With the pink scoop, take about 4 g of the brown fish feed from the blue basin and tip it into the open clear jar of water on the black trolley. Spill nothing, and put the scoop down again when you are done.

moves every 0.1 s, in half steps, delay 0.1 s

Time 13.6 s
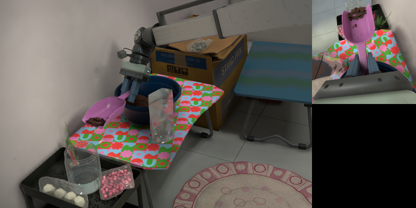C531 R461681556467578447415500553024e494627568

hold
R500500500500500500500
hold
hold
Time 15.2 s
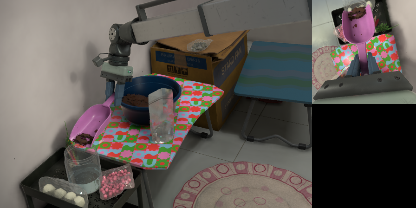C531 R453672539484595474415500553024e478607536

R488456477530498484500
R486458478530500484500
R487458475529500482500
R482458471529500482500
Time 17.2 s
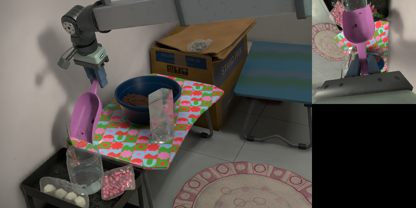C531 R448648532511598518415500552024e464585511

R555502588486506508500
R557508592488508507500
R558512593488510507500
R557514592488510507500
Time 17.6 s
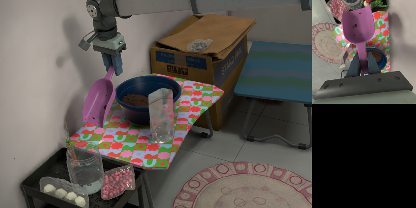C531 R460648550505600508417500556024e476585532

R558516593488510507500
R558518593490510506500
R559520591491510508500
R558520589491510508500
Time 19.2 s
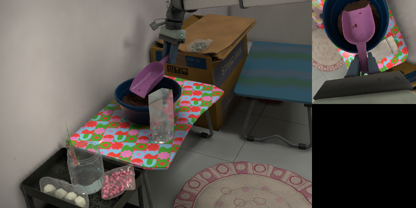C531 R502675611482597484433500574024e523612600

R509550506498500501500
R506538506
R505532504498500501500
R505532504
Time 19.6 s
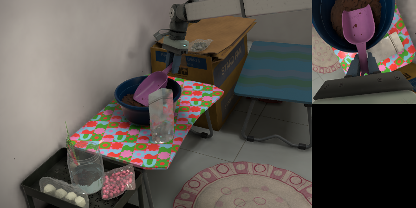C531 R503684613482597483433500574024e525621602

R505530504498500504500
R503522505
R502512503
R501504502
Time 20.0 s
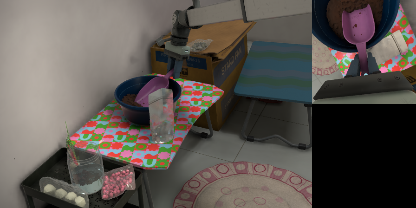C531 R504690613480596482433500574024e526625603

hold
hold
R500500500502500499521
hold
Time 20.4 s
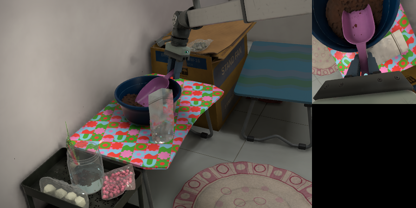C531 R504690613480596482433500574024e526625603

hold
hold
hold
hold
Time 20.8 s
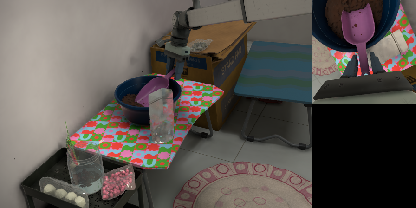C531 R504690613480596482433500574045e526625603

R501498502499500498520
R504490502
R505476504
R509458506
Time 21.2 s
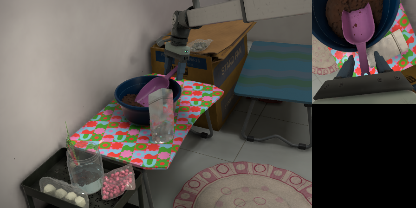C531 R505689614481596482433501574065e526623603

R512440511
R515426512
R512418511
R508416509
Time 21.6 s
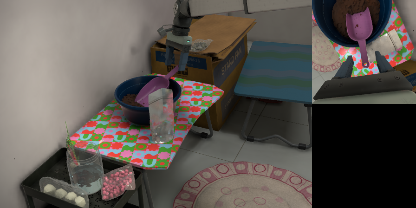C531 R507676616481597482433500574065e529610605

R507420507
R507428507
R506444506
R504462502
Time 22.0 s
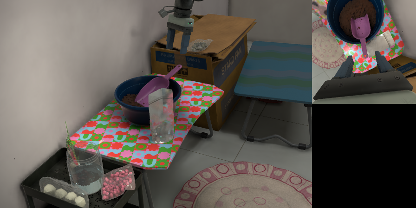C531 R509660618481597482433501574065e530597606

R503478501
hold
hold
hold
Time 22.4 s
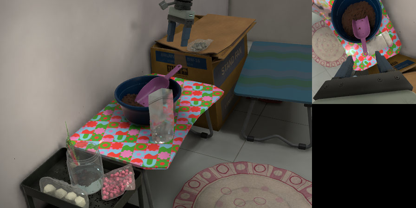C531 R509656618481597482433501574065e531594606

hold
hold
hold
hold
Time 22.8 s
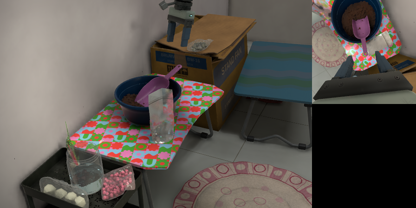C531 R509656618481596482433501574065e531594606

hold
hold
hold
hold
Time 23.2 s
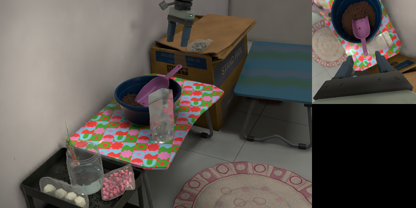C531 R509656618481596482433501574065e531594606

hold
hold
hold
hold
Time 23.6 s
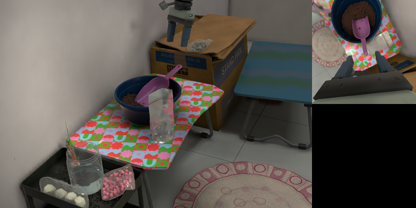C531 R509656618481596482433501574065e531594606

hold
hold
hold
hold
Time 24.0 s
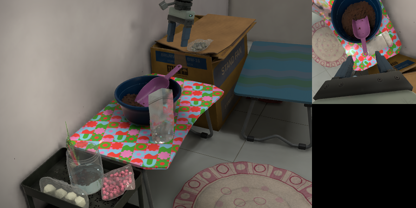C531 R509656618481596482433501574065e531594606

done
